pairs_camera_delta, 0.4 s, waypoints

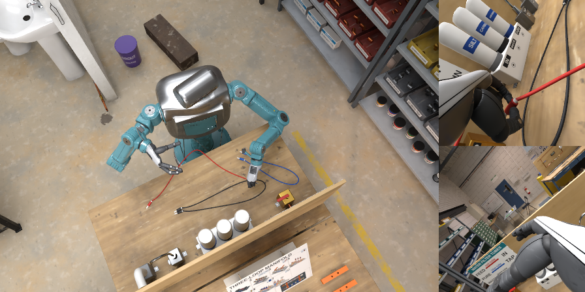R -170 45 1421, 99 -6 9, 8 95 -29, 96, tips 15 -12 123, 21 106 124, 4 106 125. L 187 204 1869, 18 57 80, 33 -80 50, 1, tips 18 -35 106, 19 -57 108, 6 -45 63. Base. Camera 1897, -3 -38 -93

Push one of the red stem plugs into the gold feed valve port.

L: position x=+55 y=-23 z=+35 rotation rx=-1.8 ry=+7.8 rz=+21.7 grip=-1 thumb thumb_x=+1 thumb_y=-15 thumb_z=-8 index index_x=+2 index_y=+14 index_z=-9 middle middle_x=+0 middle_y=+0 middle_z=+0
